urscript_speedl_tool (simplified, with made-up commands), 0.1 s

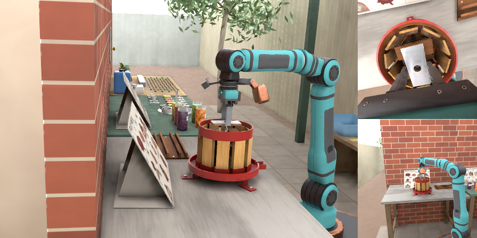R 190 368 1557, 0 100 0, -14 0 99, 48. Camera 594, 1 23 97, 100 -4 0

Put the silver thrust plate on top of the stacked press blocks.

speedl(in_tool([-0.001, 0.000, 0.017, 0.00, 0.00, 0.00]), a=5)
rq_move(168)
